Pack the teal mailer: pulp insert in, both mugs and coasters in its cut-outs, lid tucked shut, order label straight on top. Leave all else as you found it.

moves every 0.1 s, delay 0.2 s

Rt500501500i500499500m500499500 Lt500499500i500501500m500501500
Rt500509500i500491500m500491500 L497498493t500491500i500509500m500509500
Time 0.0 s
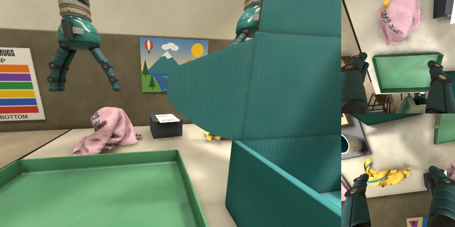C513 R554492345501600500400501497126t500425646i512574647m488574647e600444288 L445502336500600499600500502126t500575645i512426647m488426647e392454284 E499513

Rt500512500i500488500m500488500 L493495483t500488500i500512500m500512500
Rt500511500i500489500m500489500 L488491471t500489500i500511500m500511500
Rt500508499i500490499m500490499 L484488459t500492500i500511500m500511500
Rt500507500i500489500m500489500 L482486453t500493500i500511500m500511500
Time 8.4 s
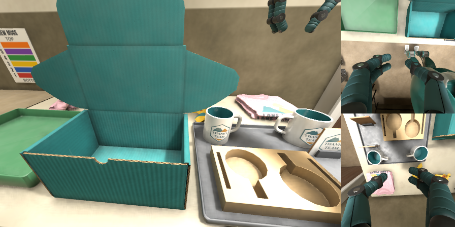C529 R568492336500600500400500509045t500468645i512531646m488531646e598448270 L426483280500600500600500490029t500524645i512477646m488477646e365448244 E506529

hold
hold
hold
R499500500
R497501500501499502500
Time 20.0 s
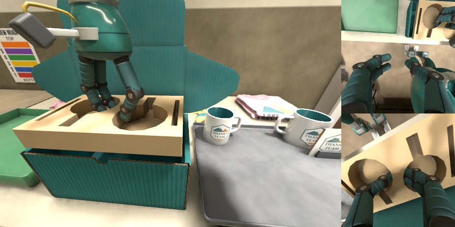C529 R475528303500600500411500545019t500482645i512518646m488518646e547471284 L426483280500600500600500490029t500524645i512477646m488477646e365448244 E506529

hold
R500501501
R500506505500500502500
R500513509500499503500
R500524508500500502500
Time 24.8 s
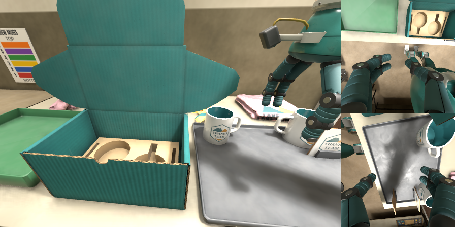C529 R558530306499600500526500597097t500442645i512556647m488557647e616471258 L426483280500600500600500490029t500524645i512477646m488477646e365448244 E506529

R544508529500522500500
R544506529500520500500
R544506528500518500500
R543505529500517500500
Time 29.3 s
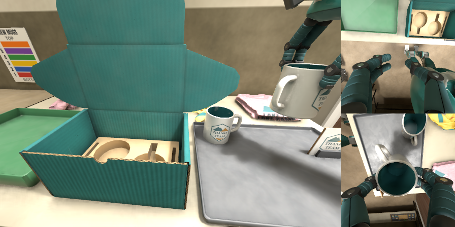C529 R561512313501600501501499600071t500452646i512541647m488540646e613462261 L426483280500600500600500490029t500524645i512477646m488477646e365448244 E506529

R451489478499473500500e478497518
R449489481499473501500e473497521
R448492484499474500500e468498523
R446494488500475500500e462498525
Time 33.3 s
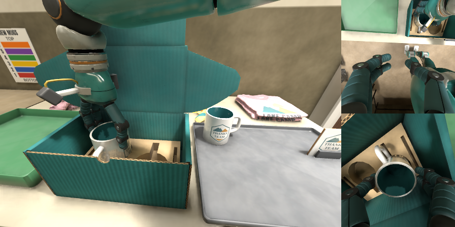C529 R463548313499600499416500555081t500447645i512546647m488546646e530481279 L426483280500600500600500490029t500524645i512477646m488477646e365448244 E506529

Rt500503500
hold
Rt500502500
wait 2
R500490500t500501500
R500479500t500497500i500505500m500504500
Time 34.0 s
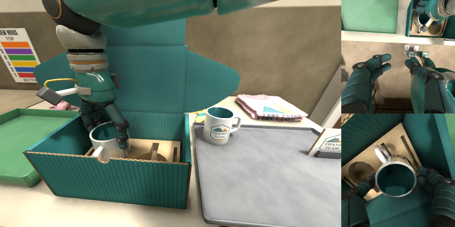C529 R463548313499600499416500555085t500448645i512550647m488550646e530480279 L426483280500600500600500490029t500524645i512477646m488477646e365448244 E506529

R505470498500501500500t500493500i500507500m500507500
R512466495500502500500t500493500
R522463491500504500500t500496500
R532465487500506499500e539481510
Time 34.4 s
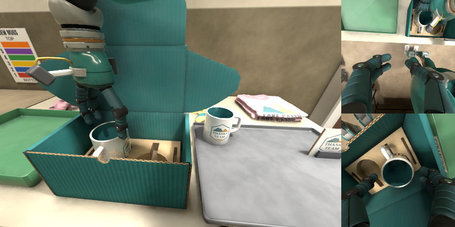C529 R465536312499600500417499556095t500443645i512555647m488555647e534475281 L426483280500600500600500490029t500524645i512477646m488477646e365448244 E506529

R538467486499508499500i500501500e543482508
R540469486499508500500e544485505
R542471486499509500500
R543473487499509499500
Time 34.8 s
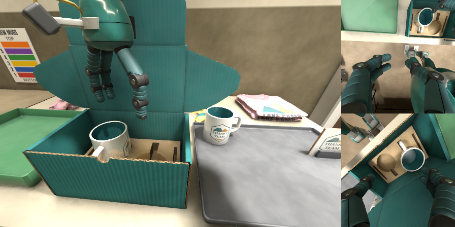C529 R481521306499600500423499564098t500442646i512557647m488557646e553467285 L426483280500600500600500490029t500524645i512477646m488477646e365448244 E506529

R544474489499509499500
R545474491500510499500
R546475495500510499500
R546475499499510500500
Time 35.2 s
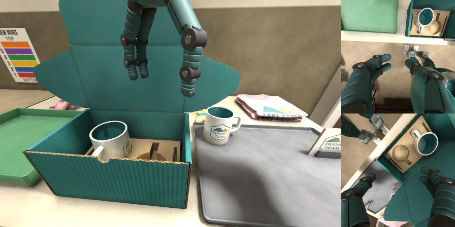C529 R500509301500600501433499575098t500442646i512557647m488557646e572462283 L426483280500600500600500490029t500524645i512477646m488477646e365448244 E506529

R546478506499510500500e538485486
R546482512499510499500e535477483
R544489521500509499500e529482484
R540498529500509500500e521495488
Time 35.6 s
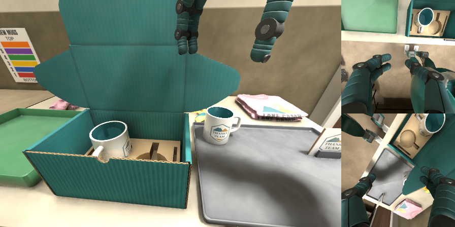C529 R520499303500600500446500584098t500442646i512557647m488557646e589455277 L426483280500600500600500490029t500524645i512477646m488477646e365448244 E506529

R533512534499509500500
R526523536500508500500
R519533535500508499500
R514538534501507499500
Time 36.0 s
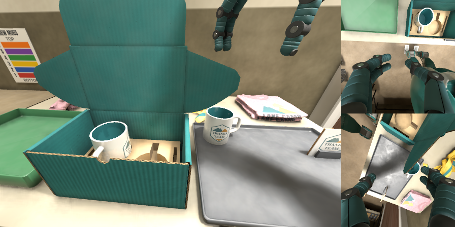C529 R535504317499600499457500590098t500442646i512557647m488557646e595457274 L426483280500600500600500490029t500524645i512477646m488477646e365448244 E506529

R507541531501505500500
R502542528501503500500
R498542525
R495538520
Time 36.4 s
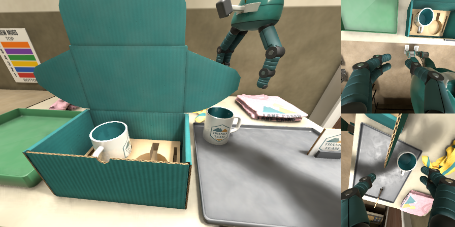C529 R539521330500600499465501594098t500442646i512557647m488557646e591466277 L426483280500600500600500490029t500524645i512477646m488477646e365448244 E506529

R494530514
R495519508
R498509504
hold
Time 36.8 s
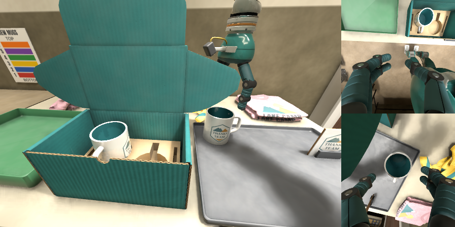C529 R537535337500600500465500593098t500442646i512557647m488557646e585473279 L426483280500600500600500490029t500524645i512477646m488477646e365448244 E506529

hold
hold
R498509497500499500500
R496518494
R497522495500499500500
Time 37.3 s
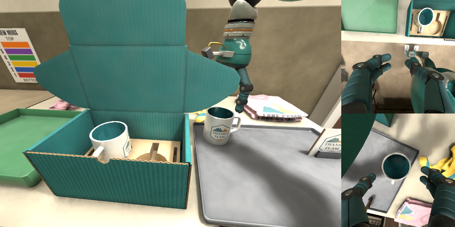C529 R537536337500600500464500593098t500442646i512557647m488557646e584474279 L426483280500600500600500490029t500524645i512477646m488477646e365448244 E506529

R499521499t500505500i500496500m500495500
R500521500t500513500i500488500m500487500
R500518500t500512500
R500510500i500488500m500488500
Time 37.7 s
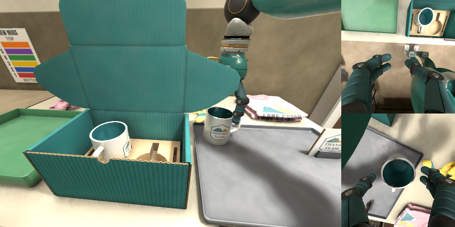C529 R536545335500600500463500593093t500444646i512555647m488554646e584480279 L426483280500600500600500490029t500524645i512477646m488477646e365448244 E506529

Rt500504500i500488500m500488500
R500500500t500493500i500498500m500499500
Rt500504501i500494500m500494500
Rt500518499i500488499m500487499
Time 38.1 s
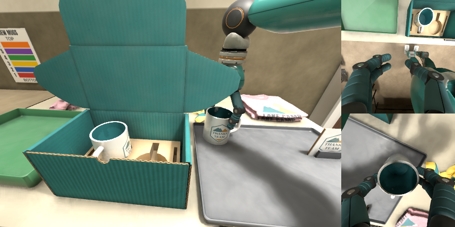C529 R536549336500600500463500593074t500452646i512543647m488543647e584481279 L426483280500600500600500490029t500524645i512477646m488477646e365448244 E506529

Rt500527497i500480497m500479497
Ri500480497
Rt500529495i500475495m500474495
hold
hold
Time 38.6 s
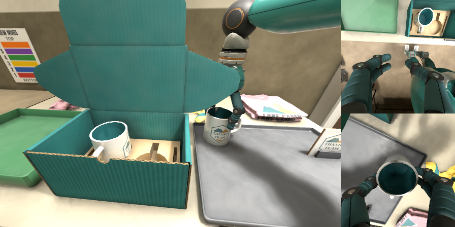C529 R536549335500600500463500593071t500453646i512541647m488541646e584481279 L426483280500600500600500490029t500524645i512477646m488477646e365448244 E506529

R500489500
R501477500
R507464498
R513457494
R520454488
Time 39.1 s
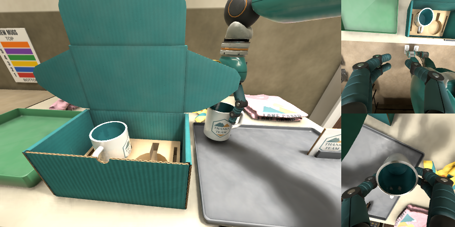C529 R537540335500600500463500593071t500453646i512541646m488541646e586477278 L426483280500600500600500490029t500524645i512477646m488477646e365448244 E506529

R523457481499499500500e529476488
R524462473499496500500e532478483
R522466467500492500500e532481480
R515469461500486500500e530483479
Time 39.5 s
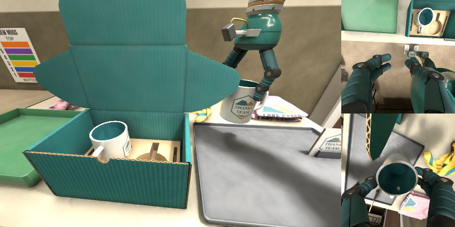C529 R547522327500600500461500592071t500453646i512541647m488541646e598467273 L426483280500600500600500490029t500524645i512477646m488477646e365448244 E506529

R505476457499481500500e523487482
R490480458499478499500
R475483462500476499500
R462491468500473500500
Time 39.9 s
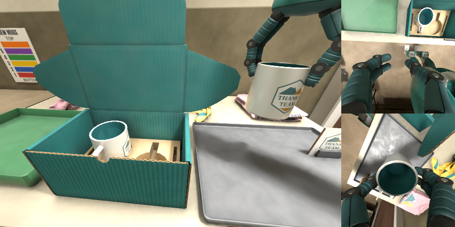C529 R549510310500600500438500579071t500453646i512541646m488541646e608461265 L426483280500600500600500490029t500524645i512477646m488477646e365448244 E506529

R454496476500472500500
R450500484499472500500
R448502491499472500500
R448505495500472500500
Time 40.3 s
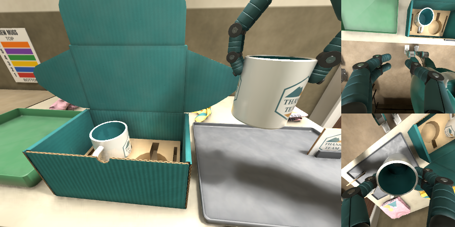C529 R530508299500600500412500547071t500453646i512541646m488541646e599461272 L426483280500600500600500490029t500524645i512477646m488477646e365448244 E506529

R448505497500473500500
R448506499500475500500e454501517
R449506501501477501500e454500514
R452506503501480501500e457501510
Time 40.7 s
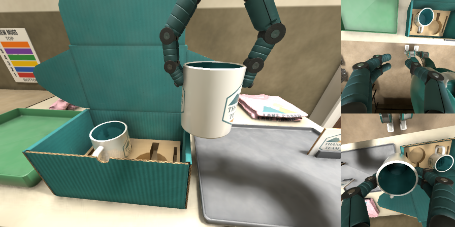C529 R507511297501600500400501508071t500453646i512541646m488541646e579462281 L426483280500600500600500490029t500524645i512477646m488477646e365448244 E506529

R458505504500484501500
R470502503500490500500
R482502502500495500500
R491500501
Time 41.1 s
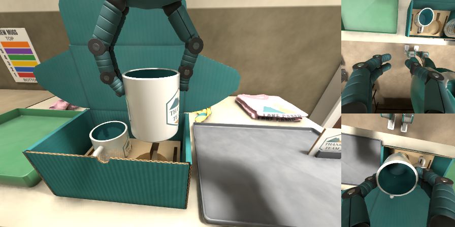C529 R490513298500600500401500484071t500453646i512541646m488541646e562463284 L426483280500600500600500490029t500524645i512477646m488477646e365448244 E506529

hold
hold
R501499500
R501501501
